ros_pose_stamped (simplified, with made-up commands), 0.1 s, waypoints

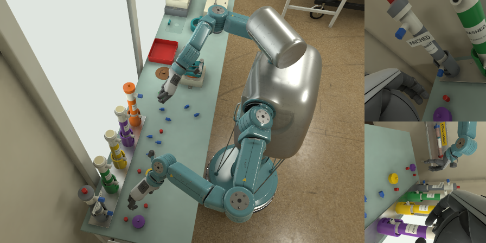R 494 162 260, 60 14 -79, -21 98 1, 14, tips 18 27 107, 17 67 107, 6 44 74. L 391 570 146, -1 -2 -100, -50 -87 2, 62, tips 15 -8 124, 21 -85 125, 4 -86 125. Base. Camera 136 873 1254, 18 -52 -83, -93 -37 3
right_pose: {position: {x: 0.4942, y: 0.1616, z: 0.2596}, orientation: {x: -0.099, y: 0.940, z: 0.039, w: 0.324}}
right_gripper: {position: 0.0136}
right_thumb: {thumb_x: 0.0176, thumb_y: 0.0269, thumb_z: 0.1066}
right_index: {index_x: 0.0172, index_y: 0.0674, index_z: 0.1075}
right_middle: {middle_x: 0.0064, middle_y: 0.0436, middle_z: 0.0743}
left_pose: {position: {x: 0.3907, y: 0.5701, z: 0.1455}, orientation: {x: 0.967, y: -0.256, z: -0.001, w: 0.009}}
left_gripper: {position: 0.0622}
left_thumb: {thumb_x: 0.0150, thumb_y: -0.0080, thumb_z: 0.1242}
left_index: {index_x: 0.0209, index_y: -0.0849, index_z: 0.1255}
left_middle: {middle_x: 0.0040, middle_y: -0.0855, middle_z: 0.1250}
base: {forward: 0.0000, left: 0.0000, turn_left: 0.000}

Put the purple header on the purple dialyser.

right_pose: {position: {x: 0.4942, y: 0.1618, z: 0.2593}, orientation: {x: -0.100, y: 0.940, z: 0.039, w: 0.324}}
right_gripper: {position: 0.0144}
right_thumb: {thumb_x: 0.0176, thumb_y: 0.0270, thumb_z: 0.1067}
right_index: {index_x: 0.0170, index_y: 0.0668, index_z: 0.1071}
right_middle: {middle_x: 0.0064, middle_y: 0.0437, middle_z: 0.0740}
left_pose: {position: {x: 0.3890, y: 0.6089, z: 0.0966}, orientation: {x: 0.979, y: -0.204, z: -0.001, w: 0.005}}
left_gripper: {position: 0.0627}
left_thumb: {thumb_x: 0.0142, thumb_y: -0.0077, thumb_z: 0.1240}
left_index: {index_x: 0.0211, index_y: -0.0847, index_z: 0.1256}
left_middle: {middle_x: 0.0040, middle_y: -0.0856, middle_z: 0.1248}
base: {forward: -0.0002, left: 0.0005, turn_left: 0.000}
